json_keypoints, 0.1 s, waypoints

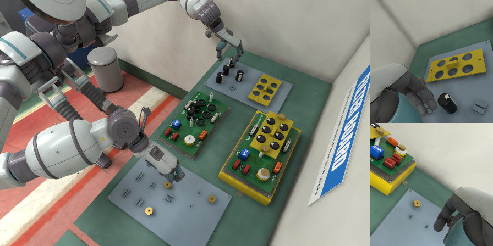R 792 -214 935, 0 0 -100, 100 -1 0, 34, tips 23 21 139, 23 96 140, 9 54 92. L 691 470 928, 0 0 -100, -87 -50 0, 51, tips 21 -23 153, 33 -94 154, 9 -94 155. Base. Camera 1031 -477 1721, -31 50 -81, 84 54 2
{"right": {"points": [792.1, -213.6, 1055.2, 765.4, -213.6, 935.2, 819.5, -213.9, 935.3], "thumb": [23.2, 20.7, 139.1], "index": [23.4, 96.0, 140.5], "middle": [8.7, 54.4, 92.5]}, "left": {"points": [690.9, 469.9, 1047.8, 660.6, 452.8, 927.7, 721.8, 487.8, 928.0], "thumb": [21.2, -22.7, 152.9], "index": [33.5, -93.5, 154.4], "middle": [9.2, -93.7, 154.6]}, "base": [0.0, 0.0, 0.000]}

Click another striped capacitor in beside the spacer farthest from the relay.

{"right": {"points": [792.7, -213.5, 1054.5, 765.4, -213.7, 934.4, 820.4, -214.0, 934.5], "thumb": [23.0, 19.7, 139.0], "index": [23.3, 95.9, 140.5], "middle": [8.7, 54.6, 91.6]}, "left": {"points": [686.0, 548.9, 1037.8, 656.1, 533.4, 917.4, 717.4, 568.1, 918.3], "thumb": [21.4, -21.7, 152.7], "index": [33.5, -93.9, 154.2], "middle": [9.1, -93.8, 154.7]}, "base": [0.0, -0.2, 0.000]}
